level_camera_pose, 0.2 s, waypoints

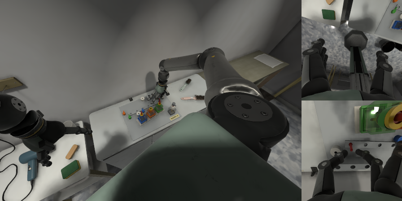R 78 723 576, -6 100 -6, -81 -8 -58, 19, tips 0 -19 145, 23 103 129, 0 17 147, -23 101 131. L -309 419 109, 0 100 0, 78 0 63, 126, tips 0 76 145, 23 -74 147, 0 -74 147, -23 -74 147. Base. Head -39 53. Camera 800, 0 80 60, 100 0 0
R519681394494600494419492442019t500500500i500500500m500500500r500500500 L423605277500600500578500563126t500500500i500500500m500500500r500500500 B500500500 E500500

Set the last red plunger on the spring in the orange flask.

R519684394494600495419492442019m500499500r500503498
